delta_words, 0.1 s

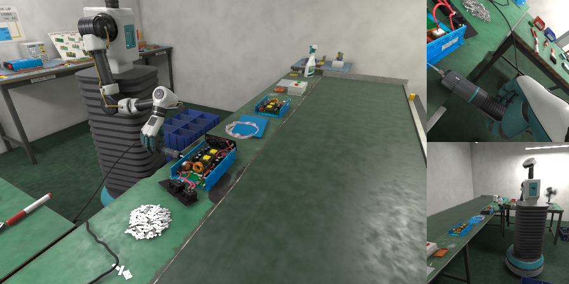R -241 534 920, 3 100 6, -47 7 -88, 33, tips 15 19 124, 21 67 126, 4 67 126, -13 67 122, -28 64 109. Base. Camera 556, 0 48 88, 100 0 0

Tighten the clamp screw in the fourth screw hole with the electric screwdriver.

R right 1 up 1 near 1 tipaway 0 close 15t499530491i499484495m500493497r501495499l500498500 B500500500
